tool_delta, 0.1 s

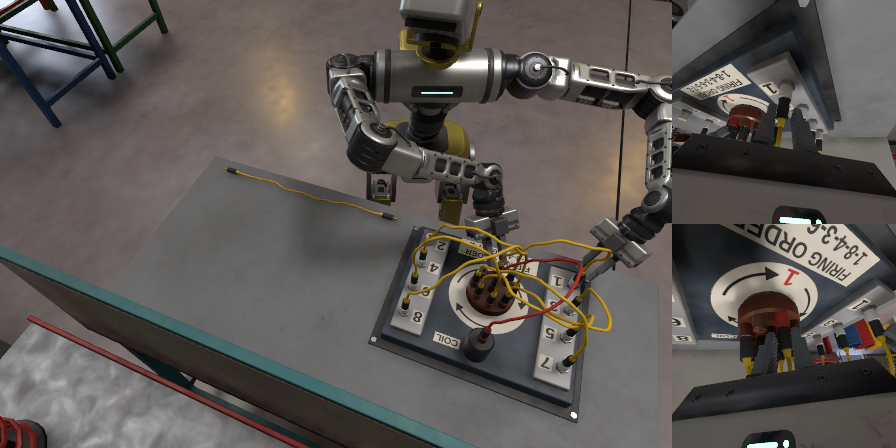R 336 903 541, 18 77 -62, 96 0 29, 21. L 535 904 509, -50 83 -25, 46 1 -89, 21. Base. Camera 1033, -4 80 59, 100 5 0

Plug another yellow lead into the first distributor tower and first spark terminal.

R517499472504504505500 L500498463500500500509 B500500500
